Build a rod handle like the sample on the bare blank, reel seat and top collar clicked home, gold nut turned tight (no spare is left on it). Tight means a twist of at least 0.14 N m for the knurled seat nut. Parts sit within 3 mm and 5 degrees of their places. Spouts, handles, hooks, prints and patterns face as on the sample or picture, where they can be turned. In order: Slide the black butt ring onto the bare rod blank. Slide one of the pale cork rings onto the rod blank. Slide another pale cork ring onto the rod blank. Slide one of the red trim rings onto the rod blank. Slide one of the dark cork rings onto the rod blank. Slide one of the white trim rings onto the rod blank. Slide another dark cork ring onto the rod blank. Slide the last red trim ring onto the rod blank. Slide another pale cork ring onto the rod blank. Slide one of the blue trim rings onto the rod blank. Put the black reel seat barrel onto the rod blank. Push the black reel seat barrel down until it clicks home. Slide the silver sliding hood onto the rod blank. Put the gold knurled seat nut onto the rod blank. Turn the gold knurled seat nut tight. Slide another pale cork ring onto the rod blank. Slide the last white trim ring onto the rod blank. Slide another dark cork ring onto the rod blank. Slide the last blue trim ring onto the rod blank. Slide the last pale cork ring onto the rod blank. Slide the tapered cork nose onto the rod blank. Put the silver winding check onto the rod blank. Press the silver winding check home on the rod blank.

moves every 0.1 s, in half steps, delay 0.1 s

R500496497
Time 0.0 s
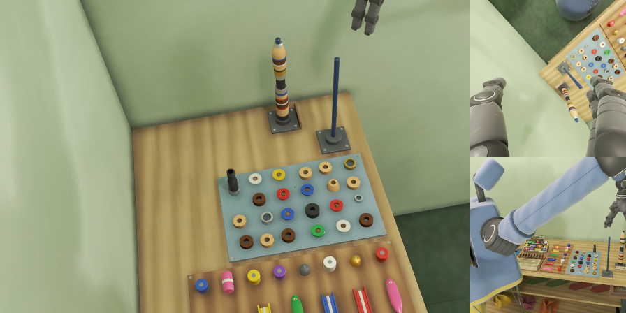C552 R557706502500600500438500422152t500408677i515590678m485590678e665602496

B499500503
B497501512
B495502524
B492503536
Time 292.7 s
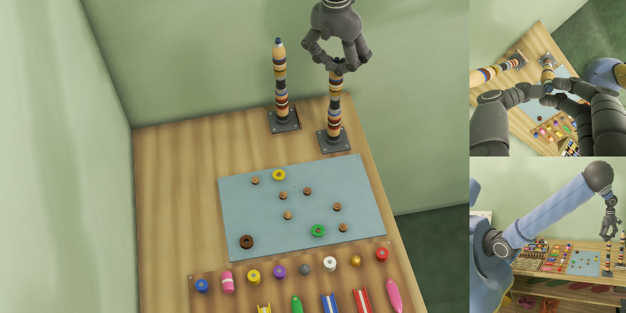C552 R529737486501600499582499443000t500486655i515516658m485496653e635621481

R505518496
R505522496
R505524496
R505526496
hold
Rt500518491i500480494
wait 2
R505528496
R505532496
R505534496
R505536496
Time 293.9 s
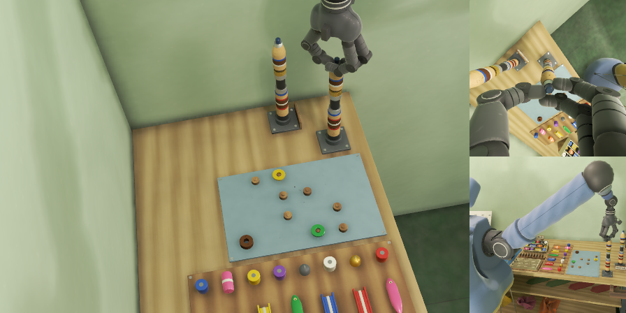C552 R529738486501600500582499443000t500486654i515517656m485496653e634621481

hold
hold
R506538495
R506540495
R506542495
R506544495
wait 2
R506528495t500515496i500482498m500498501
R506512495t500510498i500487499m500500501
R506500495t500503499i500495500
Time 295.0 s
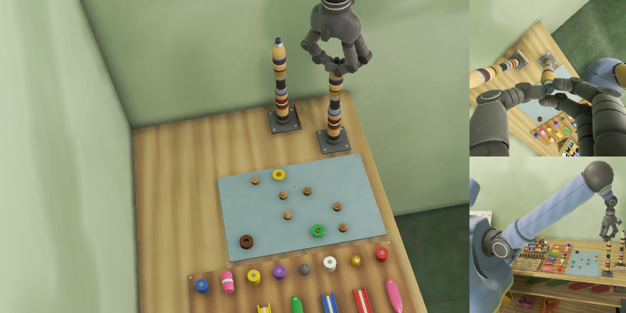C552 R529738486501600500582499443000t500486654i515516656m485496652e634621481

R506492495t500499499i500499499m500500499
R506492495t500498498i500501498m500501499
R503492495t500497499i500502498m500503499
R502492496t500497500i500503499m500505500
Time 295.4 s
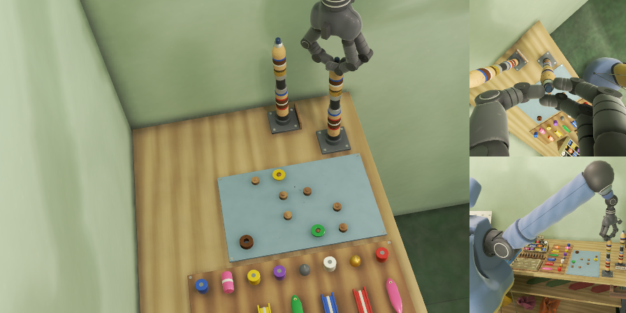C552 R529737486501600499582498443002t500483654i515518657m485497653e636621481

Rt500487504i500513502m500518504
R503496498t500485505i500515503m500525506
Rt500490503i500509503m500523506
Rt500498501i500501502m500515504
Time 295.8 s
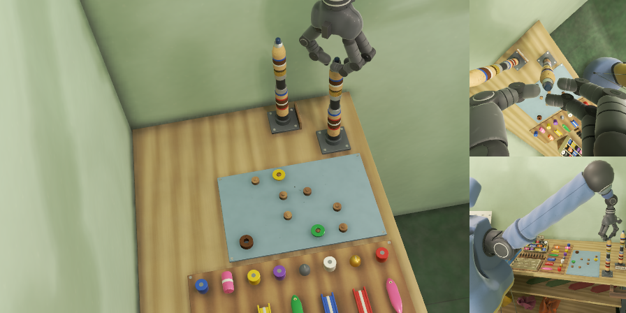C552 R530736485501600499582499443030t500471658i515530658m485516657e636620481

Ri500496501m500508502
Ri500497501
Rt500498504i500501504m500505504
Rt500483514i500517514m500519514
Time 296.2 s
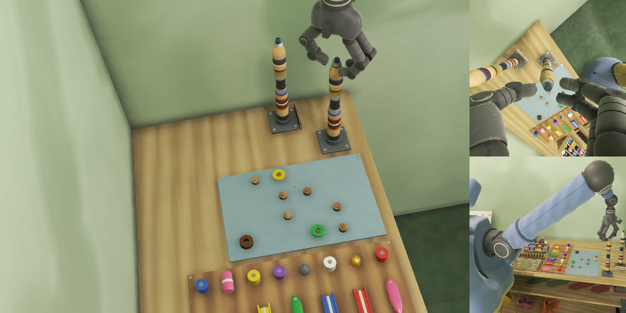C552 R529736485501600499582499443034t500471658i515528660m485526660e636620481

Rt500463520i500540520m500541520
Rt500449515i500552515m500552515
Rt500458505i500544504m500544504
Rt500472498m500525498
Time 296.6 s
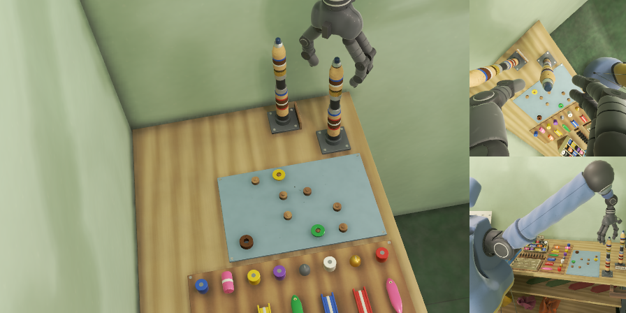C552 R529736485501600499582499443124t500427680i515574681m485573681e636620481

Ri500511498m500511498
Ri500504499
Rt500500499i500499500m500500499
R502494499t500509500i500490500m500490500
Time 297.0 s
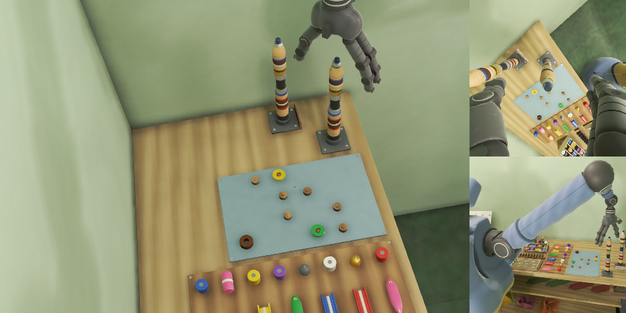C552 R529736485501600499582499443152t500408677i515590678m485590678e636620481

R504488502t500512500i500488500m500488500e495492494
R504484505t500512500i500489500m500488500e494490492
R502482503t500509500i500490500m500489500e495496497
R502482503t500506500i500489500m500489500e494500499
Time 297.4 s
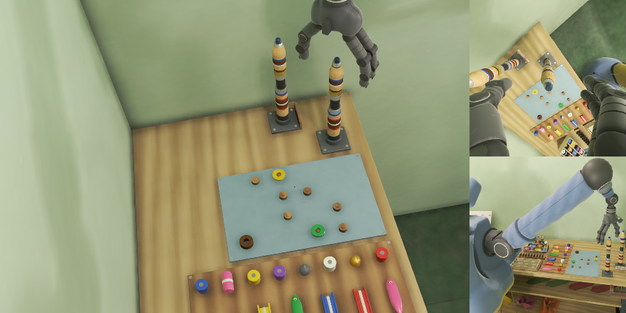C552 R530734486501600499582499443132t500422677i515577679m485576678e636618479

R504484505502500499500t500505500i500489500m500489500e496500498
R504486502t500505500i500489500m500489500e494500499
Rt500507500i500489500m500489500e496502501
Rt500508500i500489500m500489500
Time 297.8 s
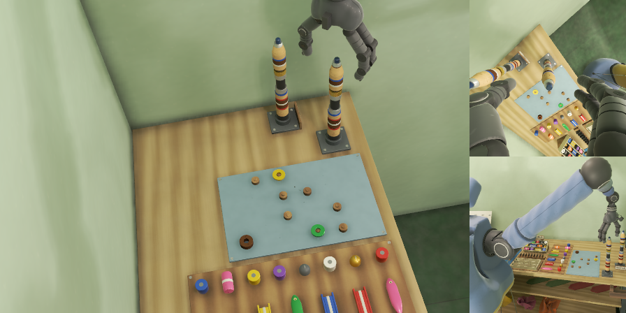C552 R530731487501600499582498443112t500429677i515564678m485563678e636617478

R502498499t500508500i500489500m500489500
Rt500509500i500489500m500489500
Rt500509500i500489500m500488500
Rt500509500i500488500m500488500
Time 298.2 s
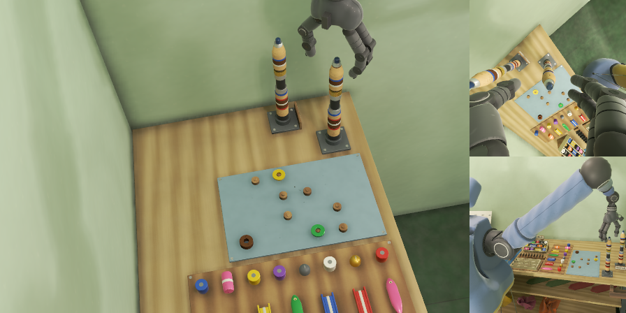C552 R530731487502600499582498443086t500440677i515549678m485548678e636617478

Rt500509500i500488500m500488500
Rt500509500i500488500m500488500
Rt500510500i500487500m500488500
Rt500511500i500487500m500488500
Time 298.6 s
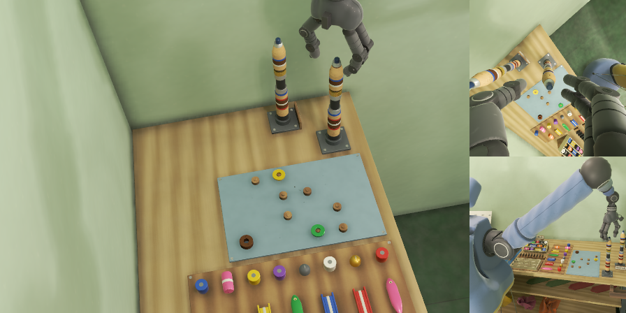C552 R530731487502600499582498443061t500451677i515535679m485534678e636617478

Rt500512499i500494499m500494499
Rt500513499i500495499m500495499
Rt500513500m500497500
Rt500501500i500499500m500499500
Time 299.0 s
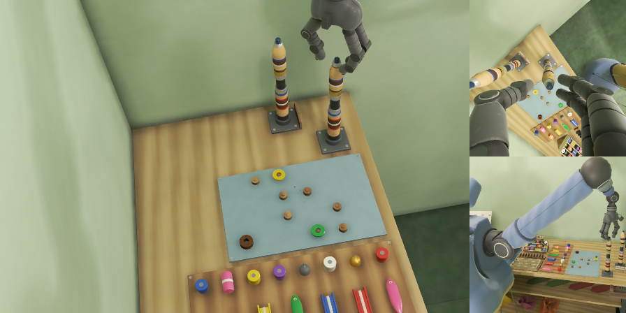C552 R530731487502600499582498443038t500466677i515527678m485527678e636617478

Rt500506499i500493499m500493499
Rt500505500i500499500m500499500
Rt500509498i500496499m500495499
Rt500518494i500489496m500489496
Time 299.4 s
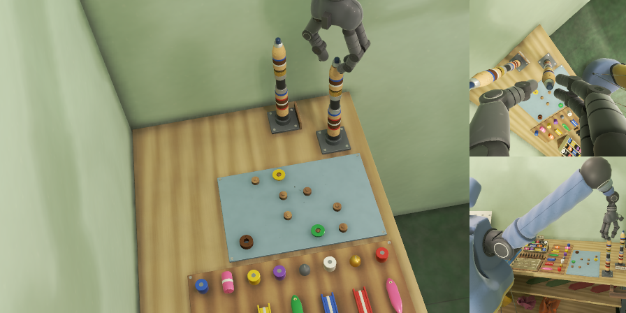C552 R530731487502600499582498443029t500472676i515524677m485523677e636617478

Rt500503499i500499500m500499500
Rt500496502i500504502m500505502
hold
hold
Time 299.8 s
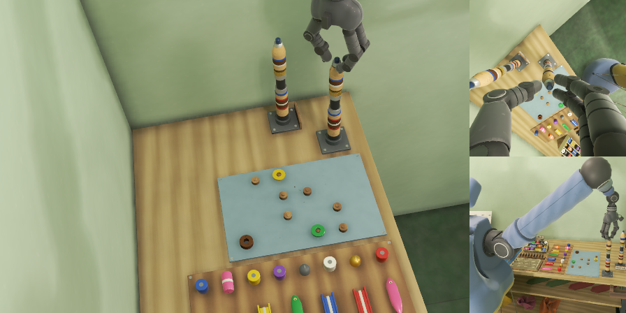C552 R530731487502600499582498443024t500476675i515522677m485522678e636617478

Ri500502500m500502500
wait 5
R502498496t500505500i500495500m500495500
hold
Rt500505500i500495500m500495500
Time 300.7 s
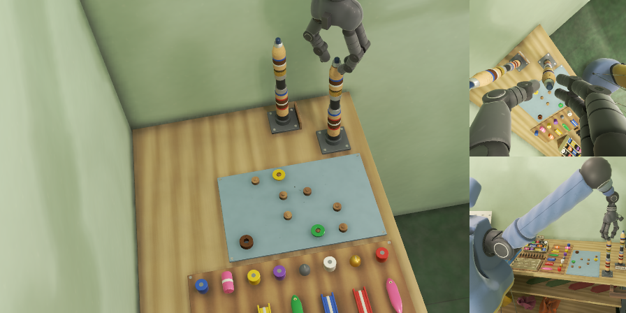C552 R530732487502600499582498443026t500475677i515523678m485523678e636617478

Rt500505500i500495500m500495500
Rt500505500i500495500m500495500
Rt500505500i500495500m500495500
Rt500505500i500495500m500495500
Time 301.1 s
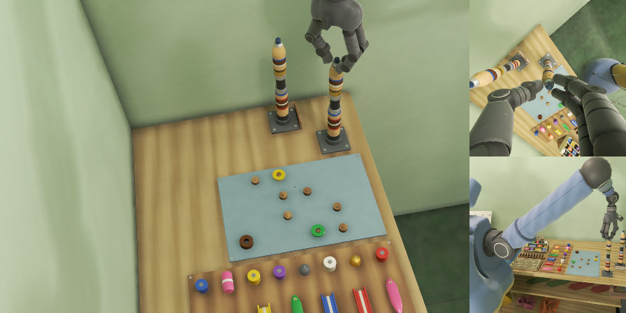C552 R530732487502600499582498443014t500481676i515518678m485517678e636617478

Rt500505500i500495500m500495500
Rt500499500i500499500m500495500
Rt500499500m500495500
Rt500506497i500495498m500497498
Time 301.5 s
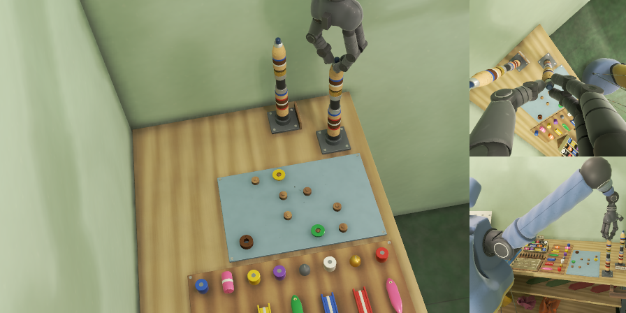C552 R530732487502600499582498443008t500483677i515515679m485513679e636617478

Rt500517493i500488495m500491495
R502498499t500522490i500484493m500487493
Ri500484493m500488495
Ri500483493
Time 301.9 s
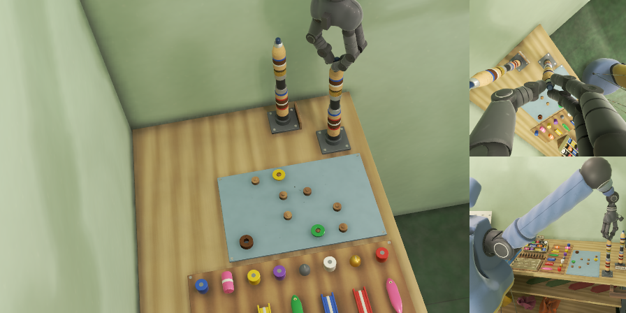C552 R530732487502600499582498443003t500487676i515514678m485510677e636617478

R503502498
R503506498t500520491i500482493m500488495
R503510498t500522489i500480491m500486494
R503514498t500525487i500478490m500485493
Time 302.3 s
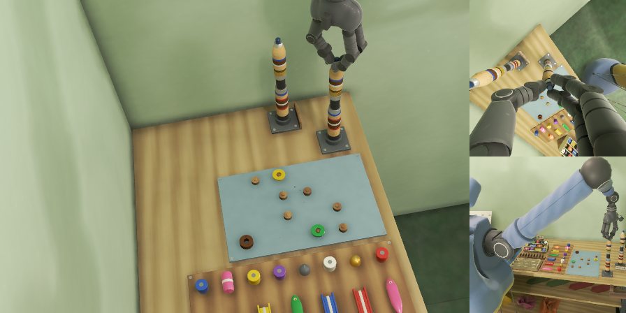C552 R530732487501600499582498443002t500486676i515514678m485509676e636617478

R503516498t500526486i500477490m500484493
R503520498i500478490m500483492
R504524499
R504528499
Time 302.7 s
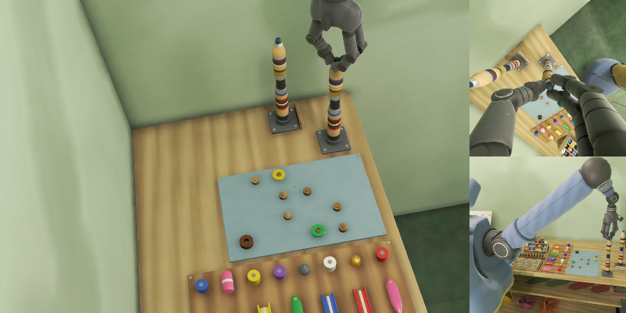C552 R530732487502600499582498443002t500486676i515514677m485508676e635617478

R504532499
R504536499
hold
hold
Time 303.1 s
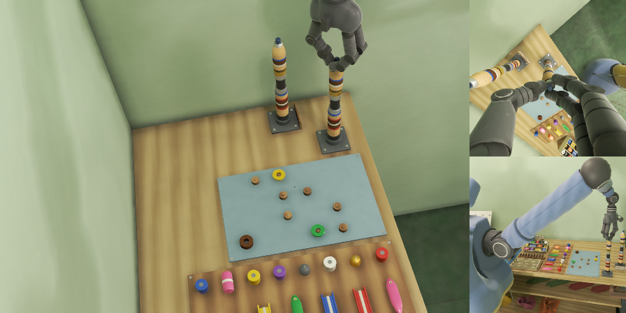C552 R529733488502600500582498443000t500488674i515517678m485497670e634618479

Rm500496499
hold
hold
R506510495t500522490i500476491m500502502
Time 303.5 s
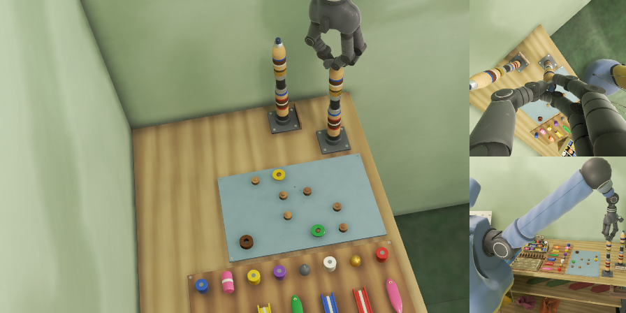C552 R529734488502600500582498443000t500488674i515517678m485493669e634618479

R505496496t500515494i500483494m500503502
R506492495t500505498i500494498m500501500
R506490495t500499499i500500499m500500499
R506490495t500497499i500502499m500501499
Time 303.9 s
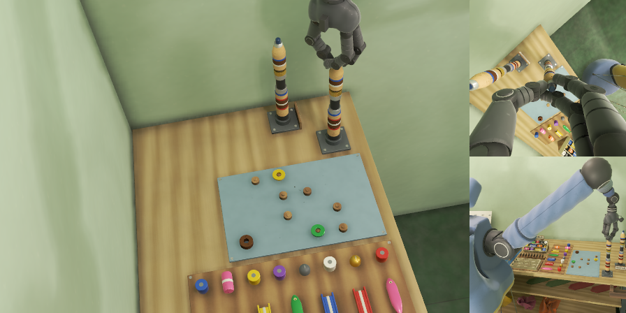C552 R529733488502600500582498443000t500488675i515518679m485494669e635618478

Rt500497499i500503499m500503500
Rt500496500i500505500m500505501
Rt500486502i500511500m500525507
Ri500508500m500528508
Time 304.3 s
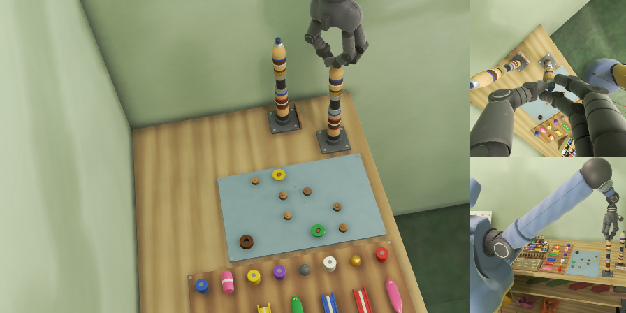C552 R529732488502600499582498443006t500482674i515523678m485498669e636618478

Rt500489502m500529508
Rt500495501m500528508
Rt500497501m500516504
Rm500504501
